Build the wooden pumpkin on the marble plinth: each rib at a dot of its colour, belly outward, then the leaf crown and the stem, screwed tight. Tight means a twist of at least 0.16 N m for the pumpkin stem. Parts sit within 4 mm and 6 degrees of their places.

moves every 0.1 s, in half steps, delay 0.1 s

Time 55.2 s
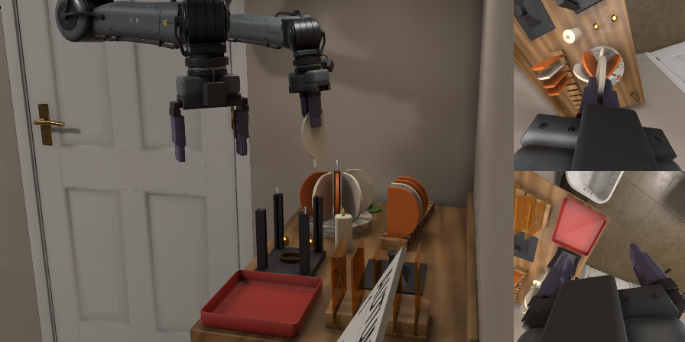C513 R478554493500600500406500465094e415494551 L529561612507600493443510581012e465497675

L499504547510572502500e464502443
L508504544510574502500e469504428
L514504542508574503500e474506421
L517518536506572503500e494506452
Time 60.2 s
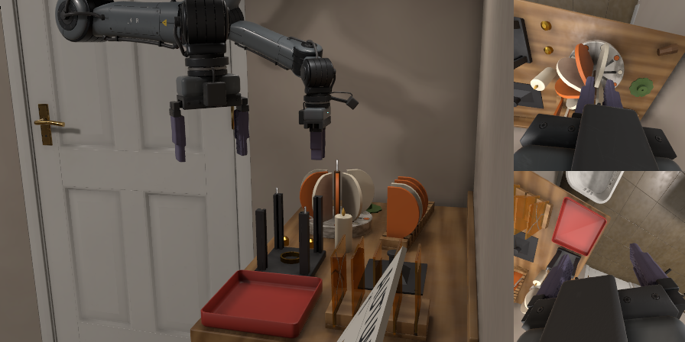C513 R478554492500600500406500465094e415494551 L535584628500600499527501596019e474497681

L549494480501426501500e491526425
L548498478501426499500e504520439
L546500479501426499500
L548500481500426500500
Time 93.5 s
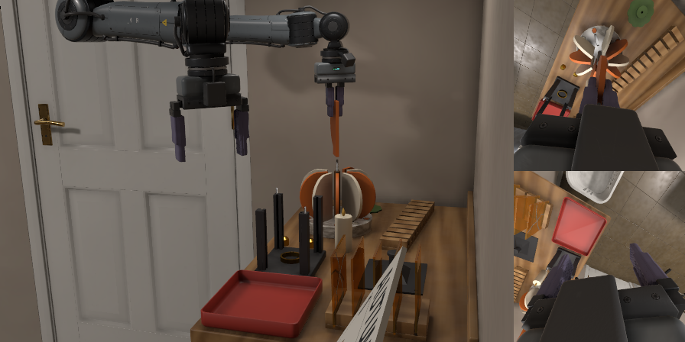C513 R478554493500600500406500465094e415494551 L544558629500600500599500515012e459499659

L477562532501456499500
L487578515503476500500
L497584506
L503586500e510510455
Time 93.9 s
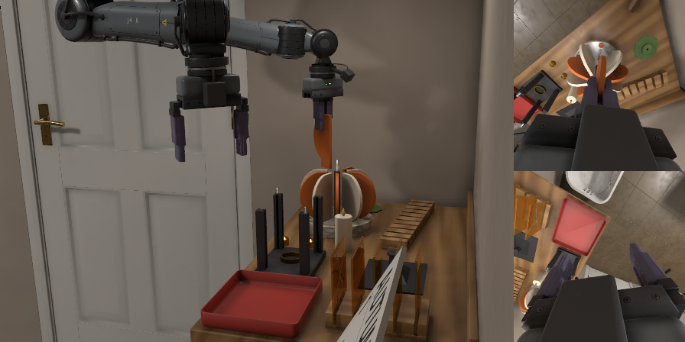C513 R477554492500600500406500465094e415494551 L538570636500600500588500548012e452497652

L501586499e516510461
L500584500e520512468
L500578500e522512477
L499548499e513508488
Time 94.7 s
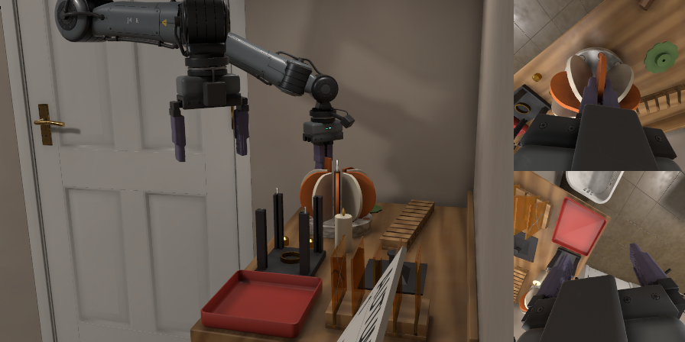C513 R478554492500600500406500465094e415494550 L538596636500600501588500548012e458500642

L501504501
L503508500
L503510500
L500512500
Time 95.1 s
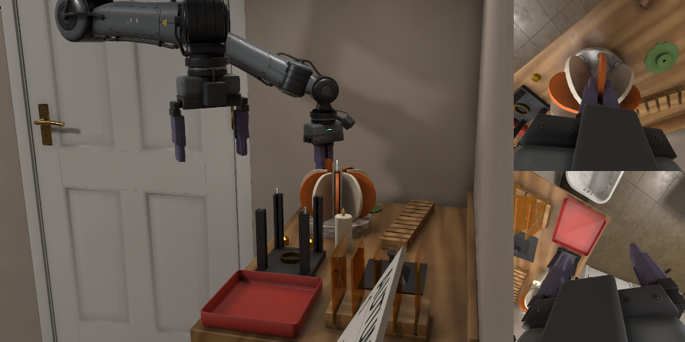C513 R478554492500600500406500465094e415494550 L539597636500600501588500548012e458501641

L500512500
L501510499
L500510500
L500510500
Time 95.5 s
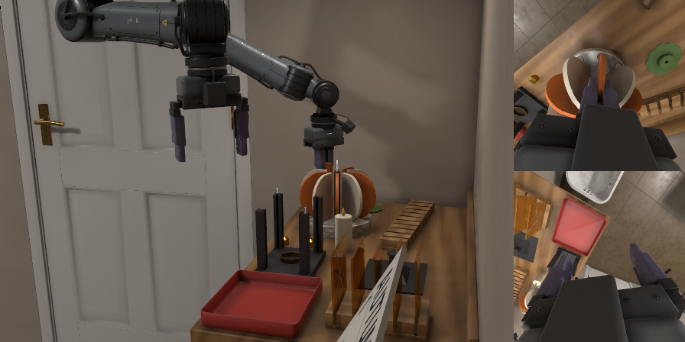C513 R478554492500600500406500465094e415494550 L539600636500600500588500548012e459501641

L500510500
L500510500
L500512500
hold
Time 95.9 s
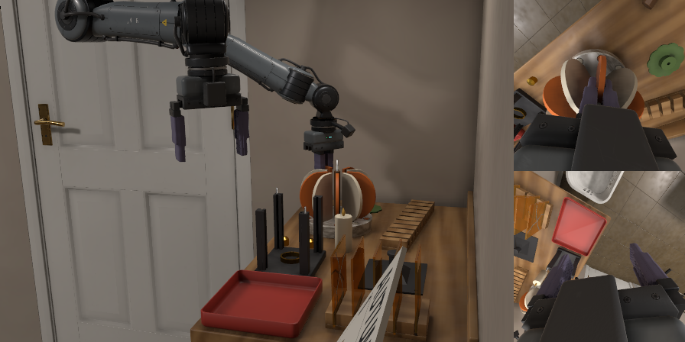C513 R478554492500600500406500465094e415494550 L538602636500600501588500548012e460502640

hold
hold
L500502500500500500510
L500500500500500500507
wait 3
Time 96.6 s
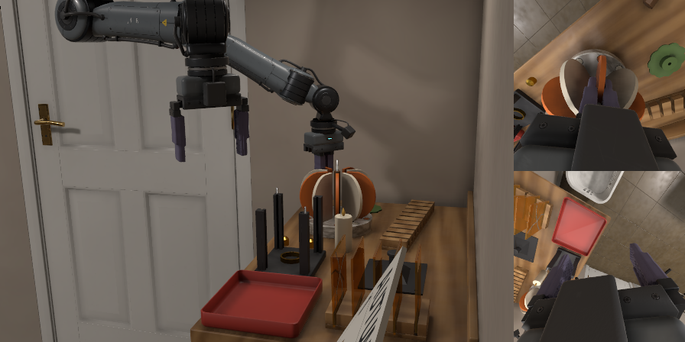C513 R478554492500600500406500465094e415494550 L539603636500600501588500548018e461502640

hold
hold
hold
hold
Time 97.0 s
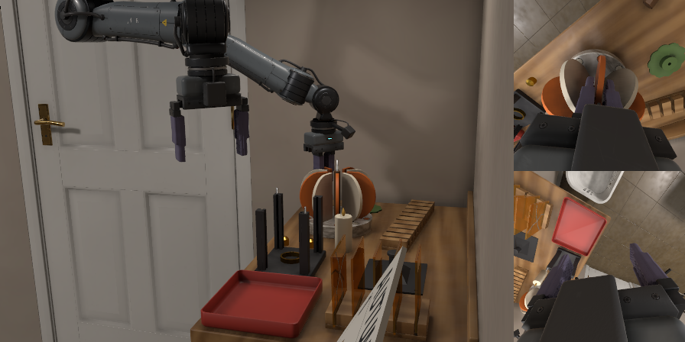C513 R478554492500600500406500465094e415494550 L539603636500600501588500548019e461502640

L500468500
L501434501500500500503e474488516
L511414509500504500500e476488522
L527410524500512500513e491496519
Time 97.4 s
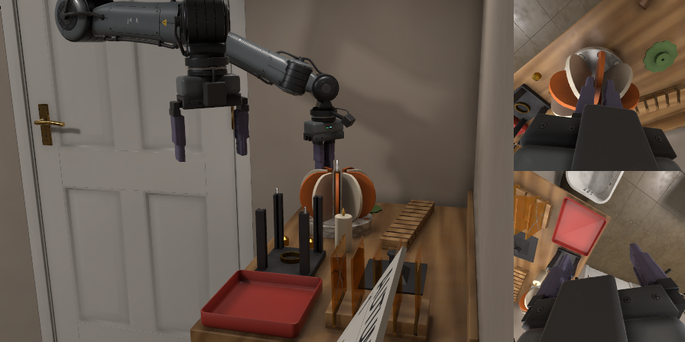C513 R478554492500600500406500465094e415494550 L539593636500600500588500547019e458500641

L557440545500524500500e525512501
L581476564500532500511e562528484
L593494572499538501500e584534483
L592502573499538501508e594532496
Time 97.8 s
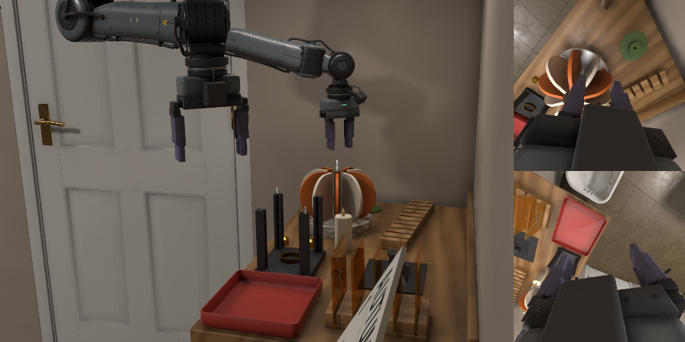C513 R478554492500600500406500465094e415494551 L553582647500600500596500529042e463503642

L586514570500536500500e593524510
L575532561501532499500e585516519
L547558536501518499500
L516578512500506500500
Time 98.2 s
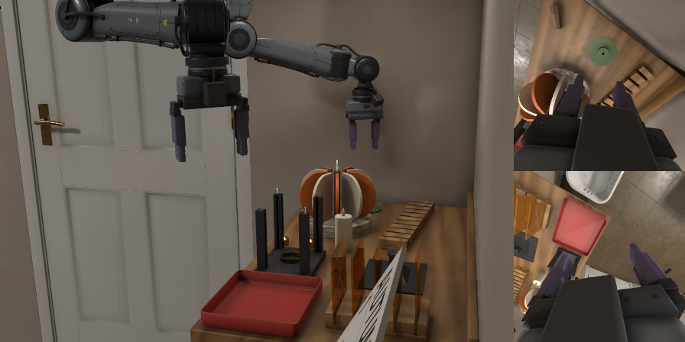C513 R478554493500600500406500465094e415494551 L571588662500600500600500504050e483508643

L500584503
L500582500501500499500
L500580500
L497574500
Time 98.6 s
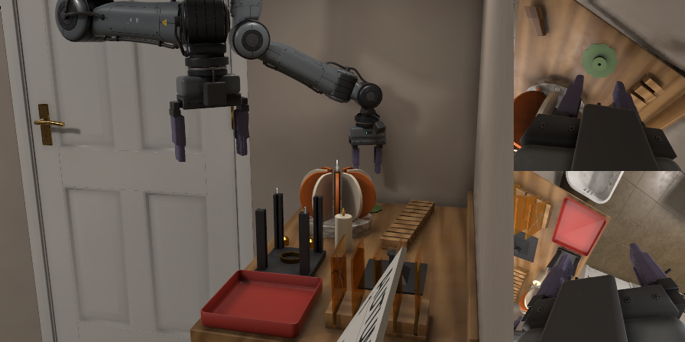C513 R478554493500600500406500465094e415494551 L571607662500600500600500502050e492509647

L499544501
L500512500
hold
hold
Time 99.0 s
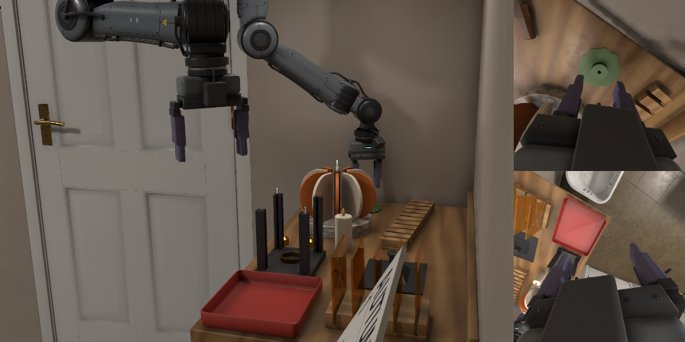C513 R478554493500600500406500465094e415494551 L571614663500600500600500502050e497509649

L500520500
L500538500
L503542500
L501542499
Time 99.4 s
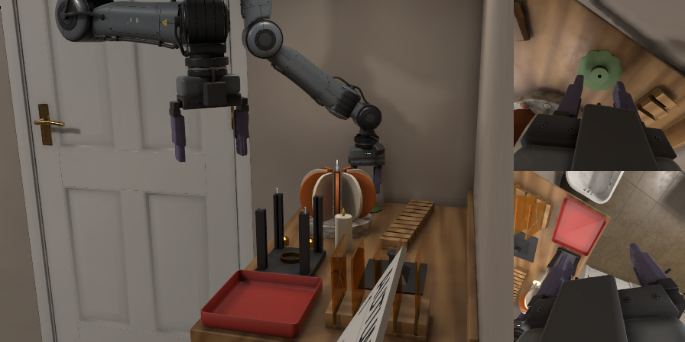C513 R478554492500600500406500465094e415494551 L571620663500600500600500502050e501509649

L501538501
L500530500
L500522500
L500514500
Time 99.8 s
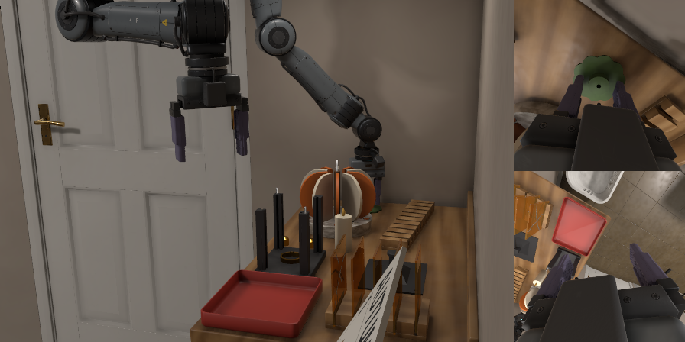C513 R478554492500600500406500465094e415494551 L571628662500600500600500502050e509508650

L500508500
hold
hold
hold
L500500500500500500460
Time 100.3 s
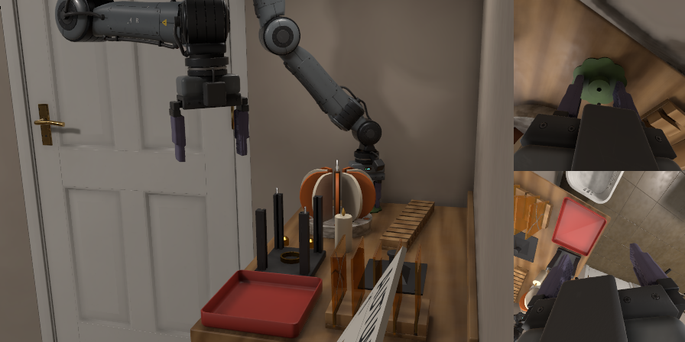C513 R478554492500600500406500465094e415494551 L571629663500600500600500502050e512507651

L500500500500500500460
L500500500500500500460
L500498500500500500460
L500500500500500500467
hold
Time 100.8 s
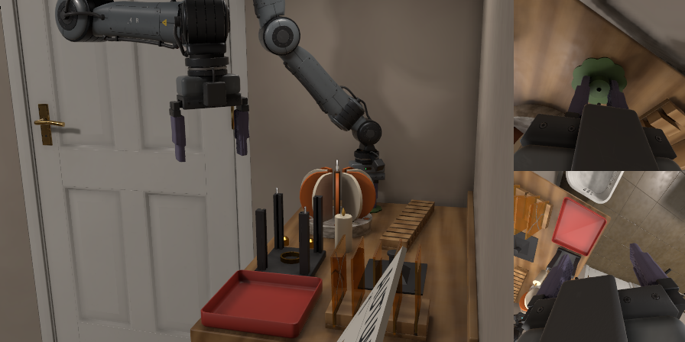C513 R478554492500600500406500465094e415494551 L571629663500600500600500502031e512507651

hold
hold
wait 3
L501460499
L501420499e417512498
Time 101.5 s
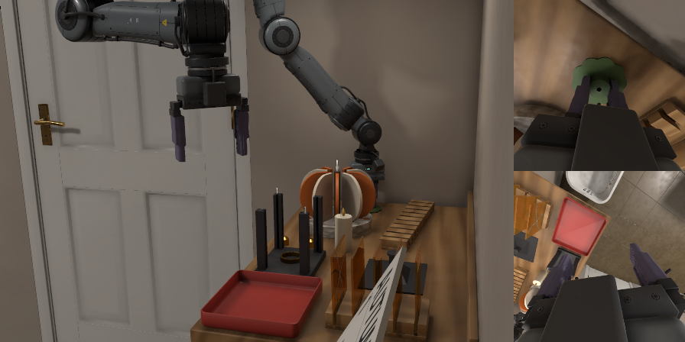C513 R478554492500600500406500465094e415494551 L572628663500600500600500502031e512507651

L496400501
L499386501
L500380500
L500380500
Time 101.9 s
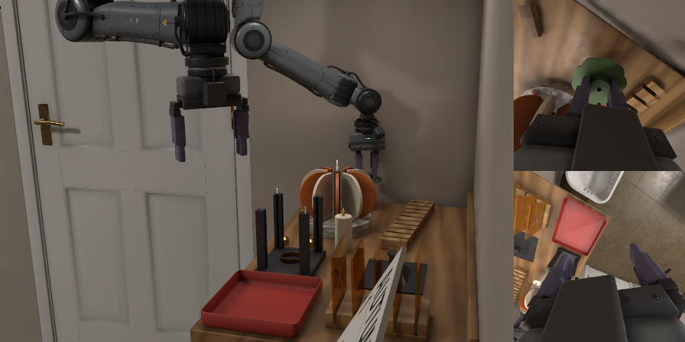C513 R478554492500600500406500465094e415494551 L571605662501600500600499502031e493509648

L493384493
L484390477
L464424449
L446464420
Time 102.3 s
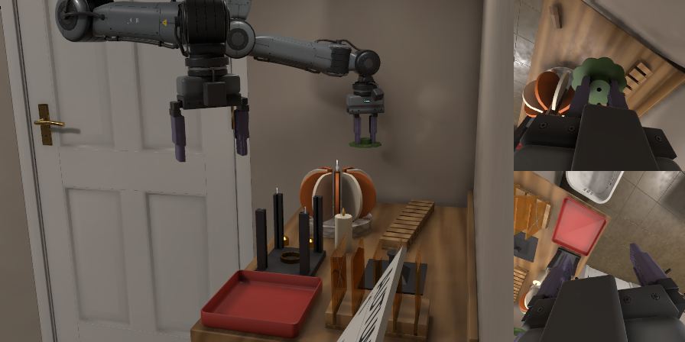C513 R478554493500600500406500465094e415494551 L569580659501600500600499502031e483508643

L435490402
L432498399
L435502402
L438506405
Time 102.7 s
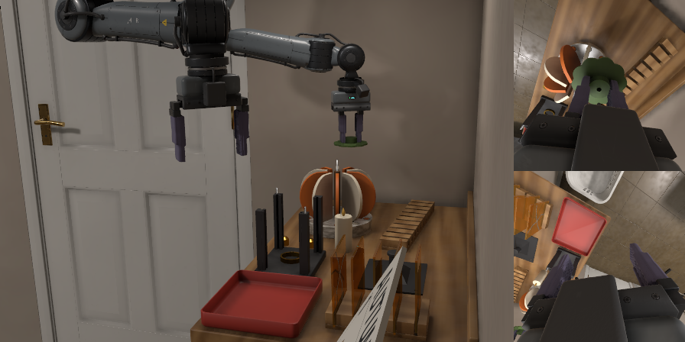C513 R478554492500600500406500465094e415494550 L555577637500600501600500502031e468504647

L451516426
L468528453e502498526
L485524478
L496510493
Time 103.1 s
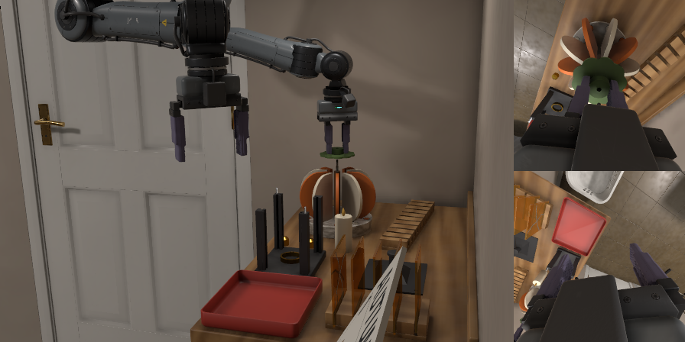C513 R478554492500600500406500465094e415494550 L546582623500600501600500502031e465502656

hold
hold
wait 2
L501502501
L503506500
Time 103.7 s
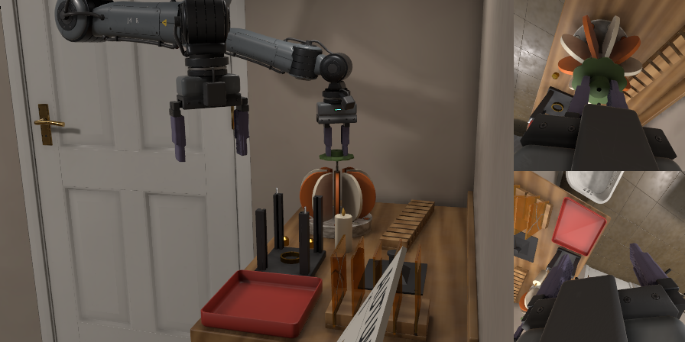C513 R478554492500600500406500465094e415494550 L545582623500600500600500502031e465503656

L503508500
L503510500
L503510500
L500510500
